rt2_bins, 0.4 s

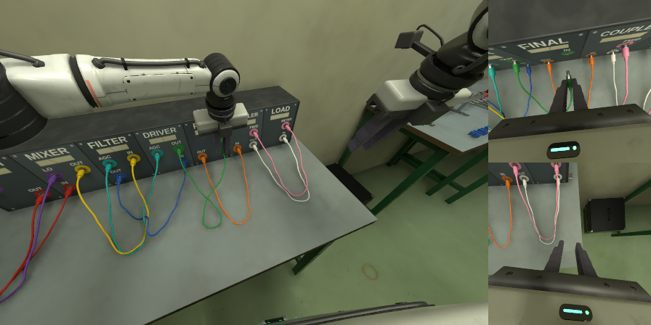R 429 -344 216, 29 0 -96, 0 -100 0, 30. L 567 6 120, 28 7 -96, 22 -97 0, 13. Base. Head -8 45. Camera 151 -11 473, 70 -9 -71, -13 -99 0

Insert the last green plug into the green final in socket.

0 128 128 128 128 128 128 195 145 128 122 129 128 127 255 128 128 128 128 128
